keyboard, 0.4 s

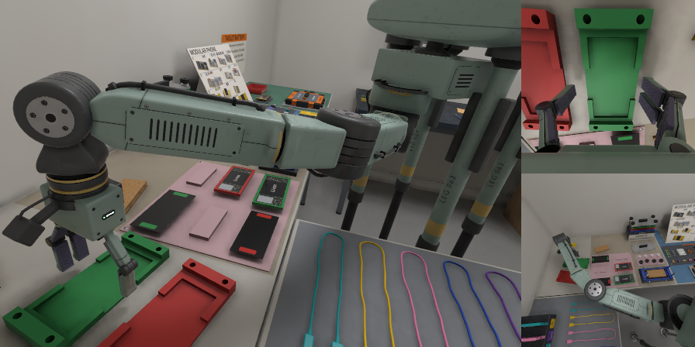R -205 350 317, 0 100 0, -90 0 43, 101. Base. Camera 381, 4 46 89, 100 -9 0

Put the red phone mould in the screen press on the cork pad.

> d79 r17 s38 e2 z2
